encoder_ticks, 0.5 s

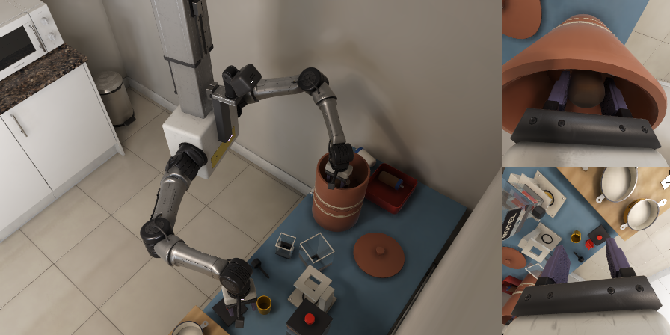R joints 130 66 -117 67 -86 100 -133, 511 -626 1118, 9 -11 -99, -77 -64 0, 58. L joints 117 10 -125 78 -56 70 134, 591 44 988, 0 0 -100, -99 14 0, 49. Torso joints 242. Base. Camera 816 -1030 2432, -31 54 -78, 89 45 -5
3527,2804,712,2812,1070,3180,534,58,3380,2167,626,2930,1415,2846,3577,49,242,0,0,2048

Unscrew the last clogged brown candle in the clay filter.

3527,2804,712,2812,1070,3180,534,58,3379,2168,628,2930,1413,2847,3566,64,242,0,0,2048
